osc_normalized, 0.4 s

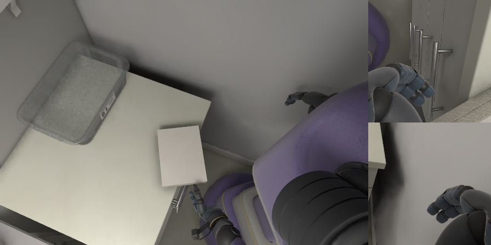R 284 -42 1062, -12 8 -99, 99 12 -11, 83, tips 17 -11 104, 26 92 107, 7 92 107. L 159 338 918, 99 13 -10, 10 -1 99, 66, tips 17 1 105, 26 -81 107, 7 -81 107. Camera 72 423 1793, 36 -13 -92, -28 -96 2

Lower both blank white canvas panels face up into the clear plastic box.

[0.000, 0.000, 0.000, 0.000, 0.000, 0.000, -1.00, 0.000, 0.000, 0.000, 0.000, 0.000, 0.000, 0.000, 0.000, 0.000, 0.175, 0.021, 0.000, 0.000, 0.000, 0.000, -0.24, -0.001, -0.058, -0.002, 0.000, 0.053, 0.000, 0.000, 0.053, 0.000]
